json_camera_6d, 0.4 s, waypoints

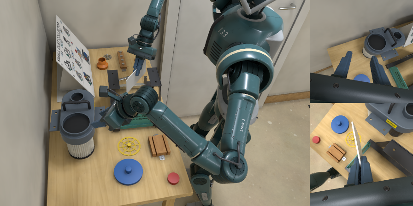R -79 -130 1209, -28 91 30, -89 -36 28, 2. L -173 51 893, -70 28 66, 37 -65 67, 40. Base. Camera 1084, 6 -69 -72
{"right": {"position": [-0.079, -0.130, 1.209], "rotation": [-0.367, 0.188, -0.911, -0.888, -0.364, 0.282], "gripper": 0.002}, "left": {"position": [-0.173, 0.051, 0.893], "rotation": [-0.616, -0.707, -0.347, 0.369, -0.648, 0.666], "gripper": 0.040}, "base": [0.000, 0.000, 0.000]}

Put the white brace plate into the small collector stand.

{"right": {"position": [-0.109, -0.246, 1.278], "rotation": [-0.599, 0.048, -0.799, -0.681, -0.555, 0.477], "gripper": 0.000}, "left": {"position": [-0.173, 0.051, 0.893], "rotation": [-0.617, -0.707, -0.347, 0.368, -0.648, 0.667], "gripper": 0.040}, "base": [0.000, 0.000, 0.000]}
